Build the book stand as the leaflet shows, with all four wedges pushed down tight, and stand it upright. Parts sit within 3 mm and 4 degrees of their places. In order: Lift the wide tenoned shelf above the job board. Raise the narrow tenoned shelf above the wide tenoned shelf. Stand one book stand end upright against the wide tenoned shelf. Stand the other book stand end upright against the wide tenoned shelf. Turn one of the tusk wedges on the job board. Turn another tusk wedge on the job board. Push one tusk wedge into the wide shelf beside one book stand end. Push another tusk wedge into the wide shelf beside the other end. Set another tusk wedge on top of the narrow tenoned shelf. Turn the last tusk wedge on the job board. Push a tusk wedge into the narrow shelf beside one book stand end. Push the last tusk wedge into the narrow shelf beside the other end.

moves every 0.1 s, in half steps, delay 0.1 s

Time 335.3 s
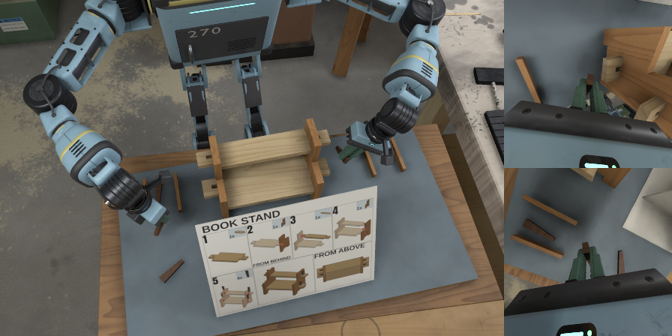C563 R444776360529595511573486433009e379722413 L565777403450586493414451512009e615719480

R562464552551540460500 L471462479444550533500e502520512
R563466549549540461500e482528515 L467464480444550533500e496524501
R564468547549540461500e478532521 L465468481443550531500e490532491
R565472542549540461500e479538525 L463474486443548531500
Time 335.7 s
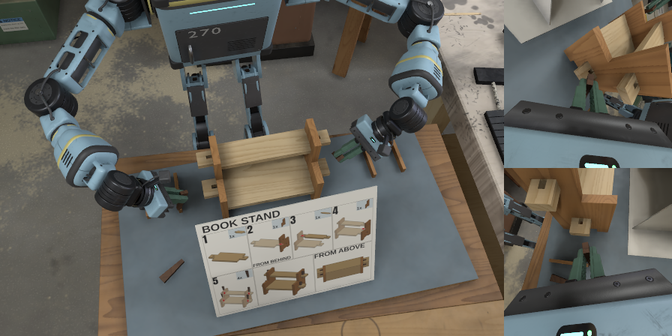C563 R458768372560574530546499411009e376727416 L559768398427566483440449562009e616724482

R562478537548538461500e482544526 L462480488445546531500
R549484524536530470500 L469486492458536524500
R533492515523520481500 L477494496472524517500
R517494506511510490500 L489498498484512510500
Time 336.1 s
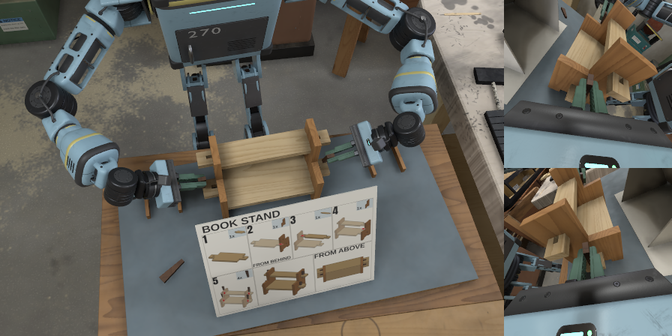C563 R470763379584544530523521405009e373736420 L551764395411543489474470592009e611732477

R505500502
hold
hold
R506506500 L496504499501500497500
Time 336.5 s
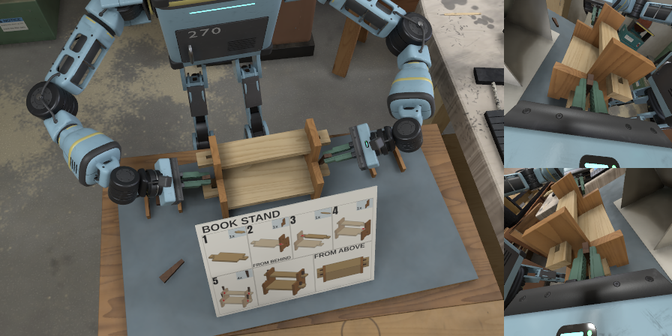C563 R473763380588539528519525405009e372737422 L550764395408539491480476595009e610734476

R511510502499500503500 L491508499
R513514502 L487510498499500498500
R513512500499500503500 L489512498499500498500
R508512499 L494510496
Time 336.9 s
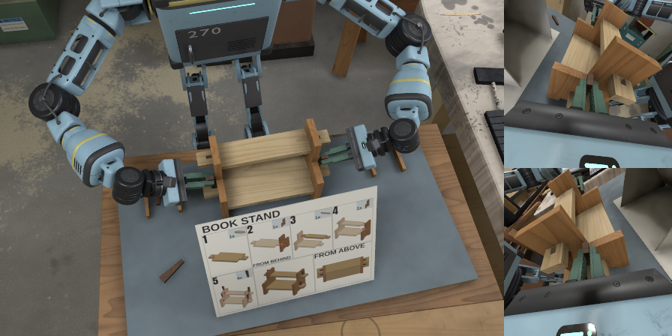C563 R475765381587540528519525405009e374738421 L548765395409540491480476595009e610734476

R504508494 L498508494
R502508493 L500506494
R502506495498500501500 L500506494499500498500
R499504503487500498500 L500504500488500496500
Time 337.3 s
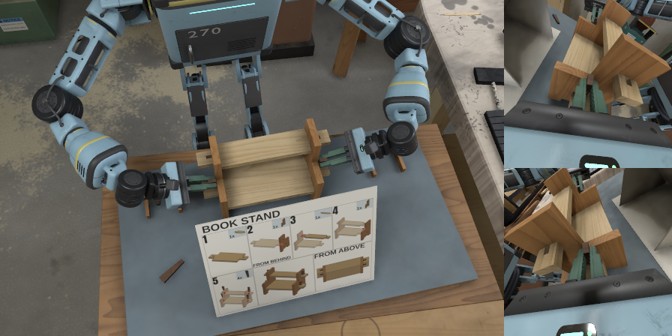C563 R476766380587541528519525405009e375739420 L547767394409540491480476595009e609735474

R499506509477500496500 L499504509477498496500
R497510514470500494500 L497510514471498496500
R497514516471500496500e475502518 L497514516472500493500
R499512509482500498500 L498512511483502495500
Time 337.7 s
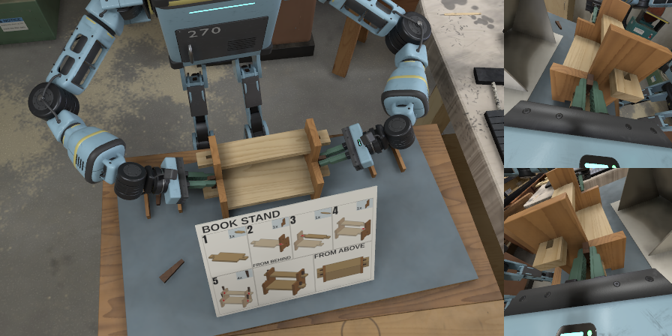C563 R475767382589542521520507402009e372740423 L547768396411542483478493597009e611736479

hold
hold
L500504500500500500500
hold
hold
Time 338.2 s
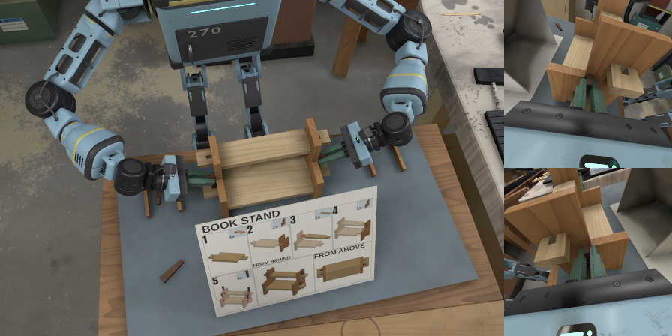C563 R475767382589542519520502402009e370740424 L547769397411542481479499598009e612736481

R503516501498500501500 L498512501
R503524501 L498524501499500498500
R503530501 L498532501497500499500
R503528501498498501500 L500532500
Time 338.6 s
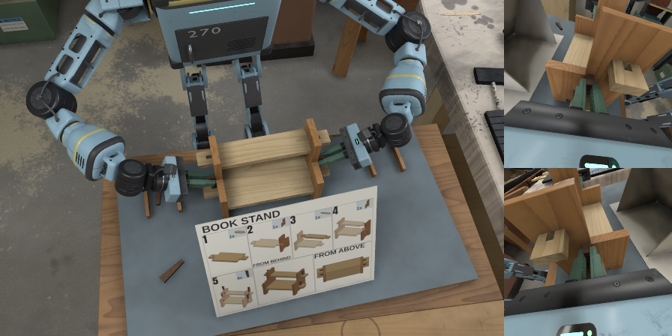C563 R475770383589542518520501402009e370741425 L546771397411542481479500598009e611737481

R503524501 L500534500e497508497
R502520499 L500534500e497506497
R500528500 L500516500
R500534500 L501502502
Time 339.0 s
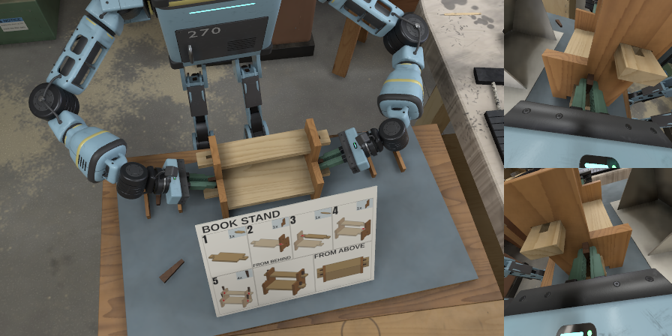C563 R475773383589541519521500402009e371743425 L546776397411541480479501598009e611739481

R500524500 L501500502501500497500
R500510500 L502502499
R500514500 L502508499
R500522500 L502516499
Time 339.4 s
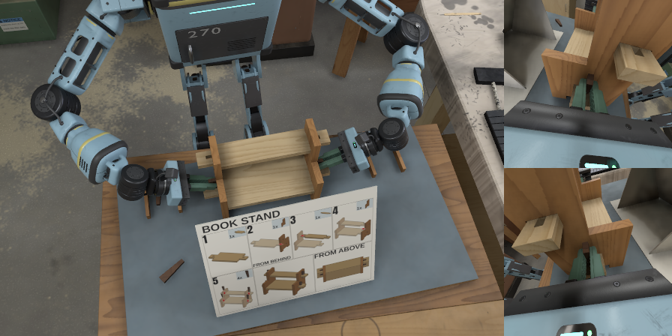C563 R476774383589541519521500402009e371744425 L546776397411541480479501598009e611739481

R500530500 L502524499
R500536500 L502530499
R500536500 L502532499
hold
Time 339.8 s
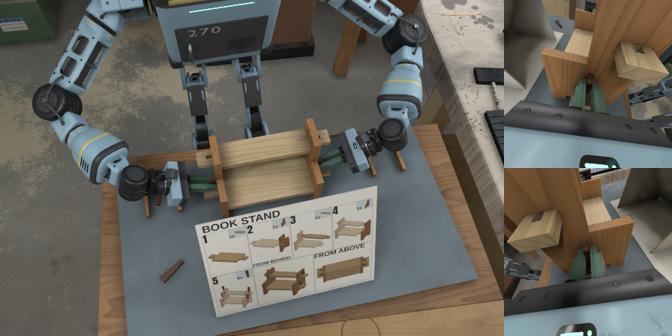C563 R476776383590540519521499402010e372745426 L546777397411540480479501598010e610740481

hold
hold
R498512501 L502512499
R498504501 L502502499
R498502501
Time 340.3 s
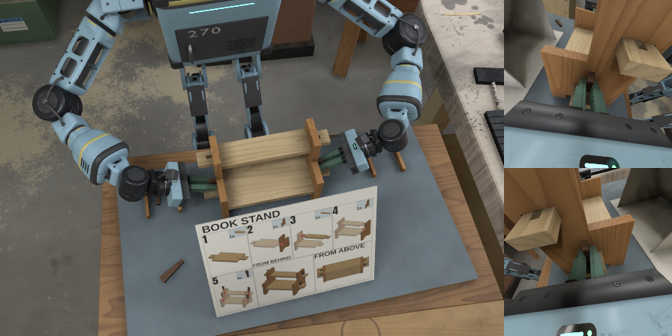C563 R476776383590540519521499402009e372745426 L546777397411540480479501598009e610741481

R498502501501500504510 L502500499501500497510
R500502500501502502508 L502500499501500497508
R499500498e499488496
R500500500501500502500e499490496
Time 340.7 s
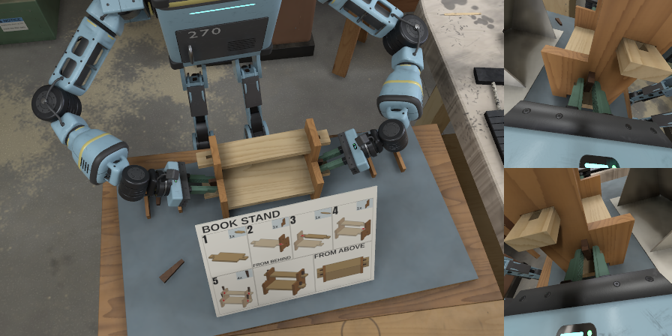C563 R476776383589541518520500402017e371745426 L547777397411541480479501598017e610740482

R497500499
R489498500 L510498503
R475490494 L523490504
R456484484501506504500 L539482507
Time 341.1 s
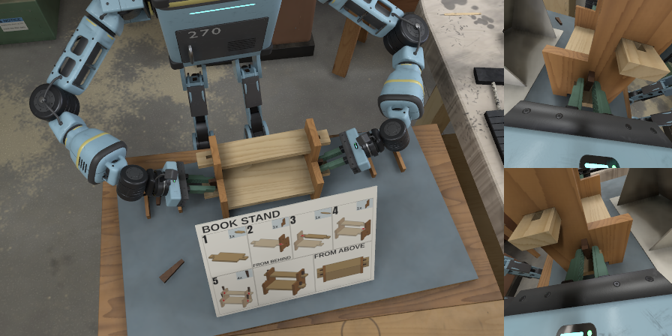C563 R474775382589542519520500402017e371743425 L548776397411542481479501598017e611740482

R440480469503514509500 L550474509e514476516
R431486446507528519500 L553466510
R432496425508542527540 L548462510
R438510406510552533540 L535472508
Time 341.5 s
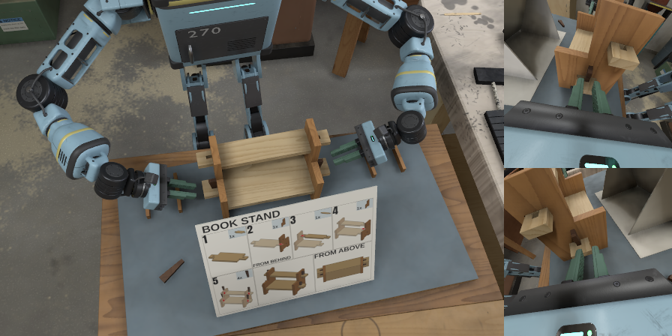C563 R461772373586550506505505400017e364738428 L558770399411542480479501598017e613735485

R444516395511556536540e504450477 L525478506
R450526393512556538540e521454465
R454530391512558538540e538462458
R463540399511556536540e554474455 L500502500
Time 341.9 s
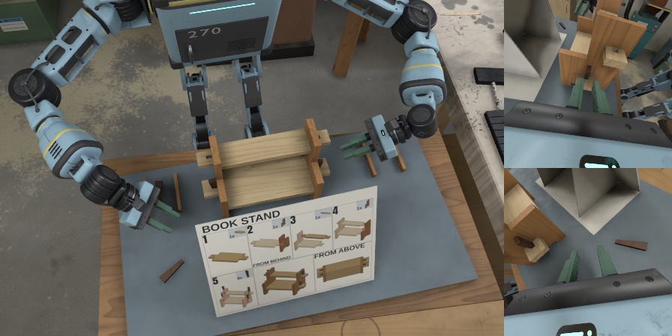C563 R449776351566572479462508408041e365728424 L563766400411542480479501598017e615733487

R472540406508552533540e566480453
R484540433508540527534
R493530458505528519500
R498518482502516510500
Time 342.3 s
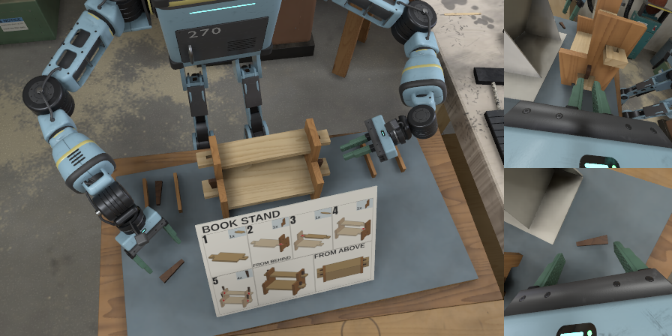C563 R444784333539586466432501426096e377724415 L563766400411542481479500598017e615733487

R499508496 L498500501
hold
hold
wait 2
R503502501
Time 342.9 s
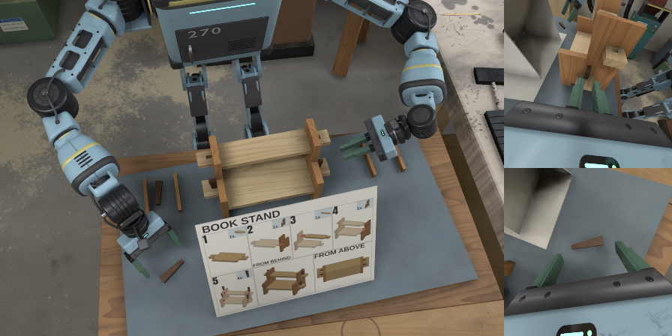C563 R443785332535587464429500429096e380724413 L563766400411542480479501598017e615733487

R503504501 L500502500
hold
hold
hold
R505514496502500499495
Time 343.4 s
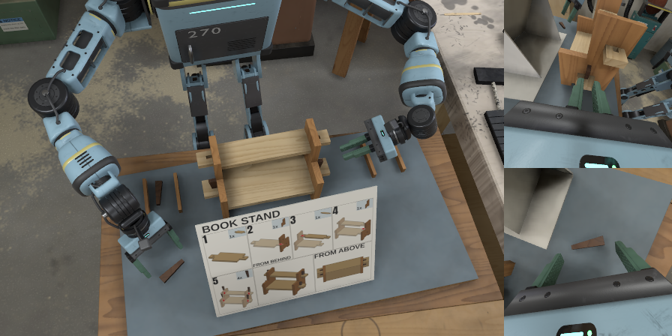C563 R444786332535587464429500429096e380724413 L563766400411542480479500598017e615733487

R512528491
R517540487
R517542483
R512536487500498500500
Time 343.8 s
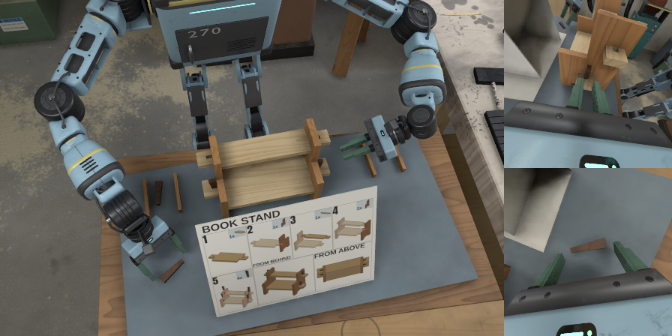C563 R446791330535587465429500429091e384727412 L563766400411542481479500598017e615733487

R508520493
R503508497
hold
hold
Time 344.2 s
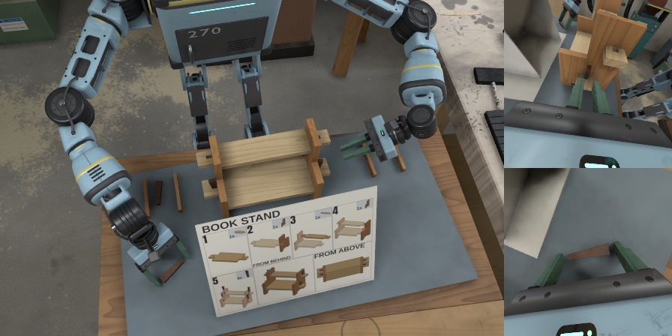C563 R448795328536587465430500429092e389730411 L563766400411542480479501598017e615733487

hold
hold
R500504500502500499460
R500504500502500499460
R500504500500500500460
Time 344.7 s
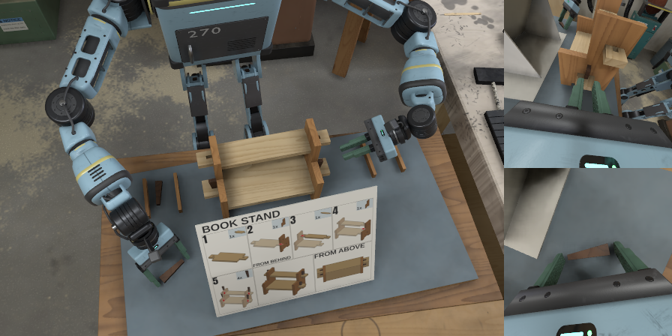C563 R448795328535587465430500429090e389730411 L563766400411542480479501598017e615733487

R503504503502500499460
R501504502502500499490
R501504502500500500490
R501504502500500500490
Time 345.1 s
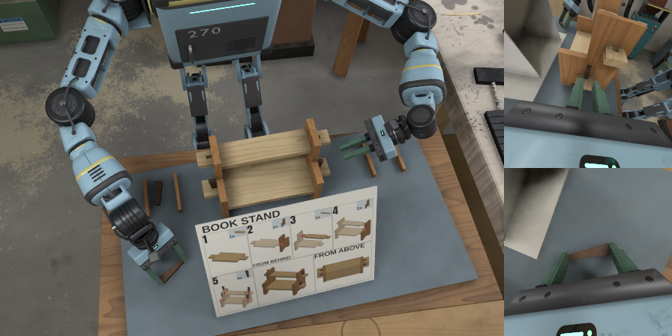C563 R448795328535587465430500429074e389730411 L563766400411542481479500598017e615733487

hold
hold
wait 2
R502486506
R509468512
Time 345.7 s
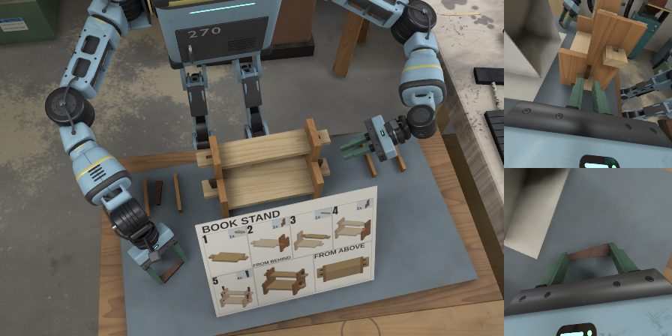C563 R448795328535587465430500429074e389730411 L563766400411542481479500598017e615733487

R524438525502502499500e482462498
R543424542506504500500e485452495
R559418555520514501500e509450488
R570428564533524503500e535454481
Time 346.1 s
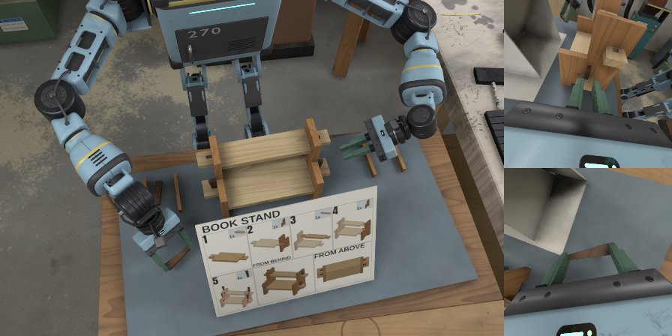C563 R454782335534588467427503431074e385723410 L563766400411542481479500598017e615733487

R579428565544532503500e562452473
R582438572555540505500
R583436574557542505500
R585434575557542505500
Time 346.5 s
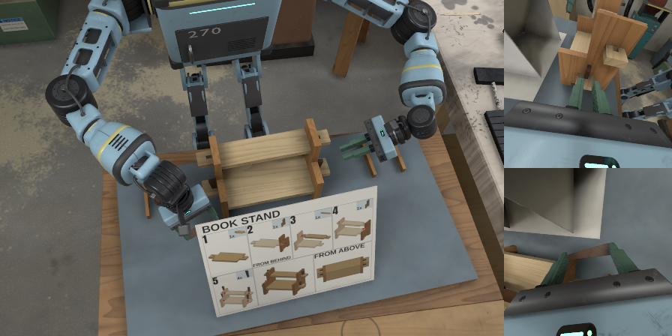C563 R471767350526596491412520457074e396713406 L563766400411542481479500598017e615733487

R586440577555544505500
R586442579555544505500
R587444581557544505500e581482500
R586448584557542505500e572488504
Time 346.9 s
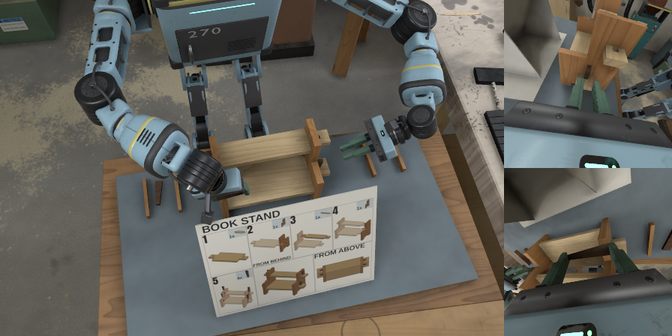C563 R490754367524594524403525498074e415708404 L563766400411542481479500598017e615733487

R584456591555542505500e553502504
R576472596555544505500e529520502
R554496595555542503500e491536499
R532518586550538503500 L500500500
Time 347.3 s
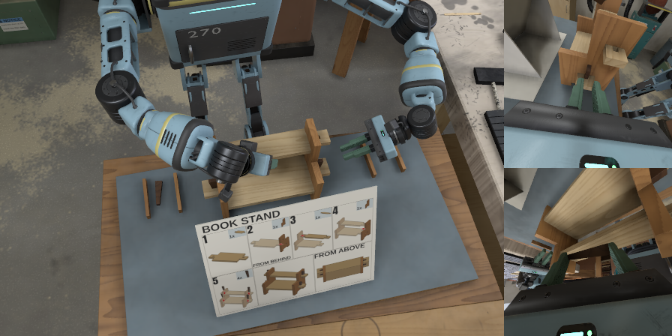C563 R507745388532580551408514537074e427708404 L563766400411542480479501598017e615733487

R509536559537530503500
R497534533522518501500
R496526512511508500500
R499516503
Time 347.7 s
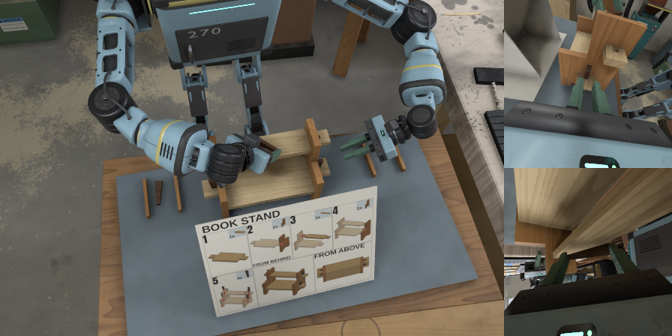C563 R509752399541567562417501555074e420718404 L563766400411542480479501598017e615733487

hold
R500504500497500499517
hold
hold
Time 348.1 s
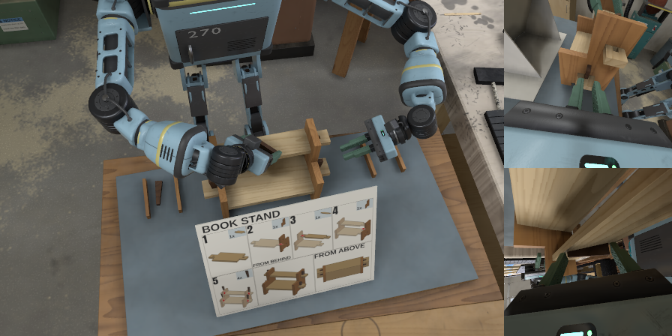C563 R509753399542567562417500556086e420719404 L563766400411542480479500598017e615733487

R499502498500500500500
hold
hold
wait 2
R499488498
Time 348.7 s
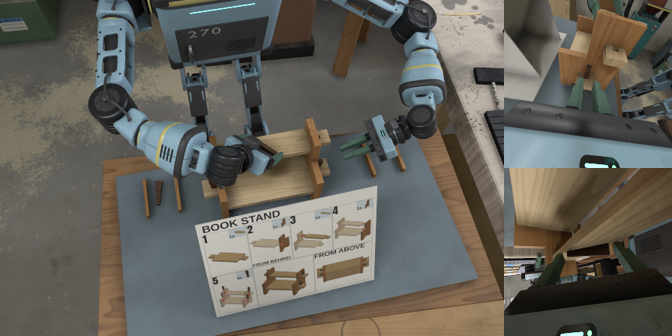C563 R509753399542566562417500556091e420719404 L563766400411542481479500598017e615733487

R497472497498502501500
R490448489497510503500
R476434481496522506505
R452432473493536511500
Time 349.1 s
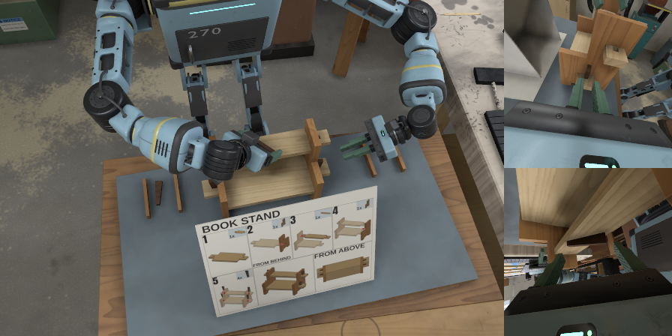C563 R507745397544568559420500560092e418716404 L563766400411542481479500598017e615733487

R429444469493548515500e399444509
R409468467492556518500
R396494472490558519500
R389518475490558519500
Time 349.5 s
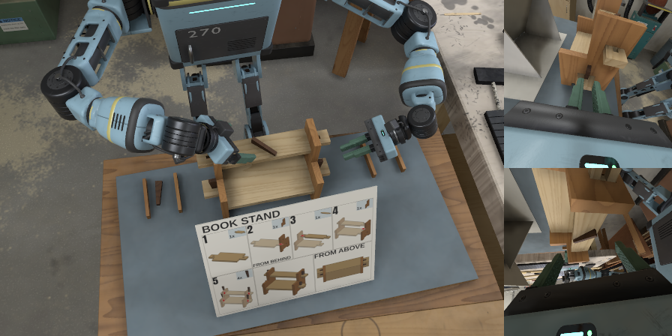C563 R491736391553577535448497585096e397705406 L563766400411542480479501598017e615733487

R389528477490554519500
R391542480493548515500e405492550
R393548482494540513500e413498553
R395556487496524508500e424512553
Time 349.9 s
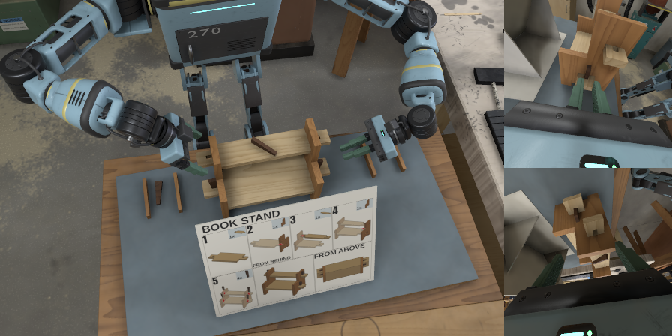C563 R467743386552585509485499599096e373702416 L563766400411542481479500598017e615733487

R398560490498510505500
R406570494
R411572496
R418580496
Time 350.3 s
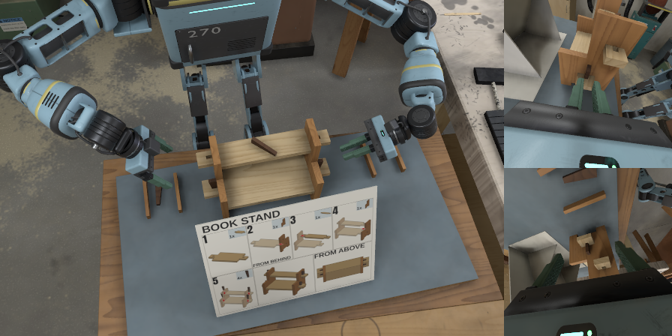C563 R445757384550587503493500600096e358707427 L563766400411542481479500598017e615733487

R425588498
R441594502
R457594505
R477576506e495516508
